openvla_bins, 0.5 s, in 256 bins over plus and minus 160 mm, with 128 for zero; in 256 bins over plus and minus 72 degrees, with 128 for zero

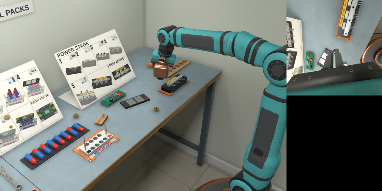R 86 -110 1475, -14 73 66, 96 27 -10, 8. Camera 850, -1 -84 -55

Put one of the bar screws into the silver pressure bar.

180 117 175 118 98 92 0
